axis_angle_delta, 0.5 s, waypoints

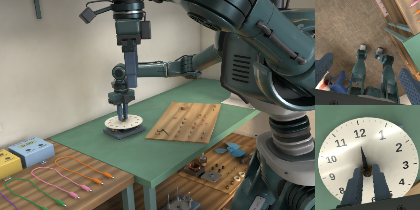R 490 -519 68, 3 -1 -100, -77 -64 -2, 17. L 392 140 410, 0 0 -100, 0 -100 0, 110. Base. Camera 352 837 571, -1 -95 -32, -100 3 -5

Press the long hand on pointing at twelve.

right position: -1.3 0.2 2.8; rotation: 0.02 0.02 -1.00 13.1; gripper: 2.0
base: 0.0 0.0 0.0
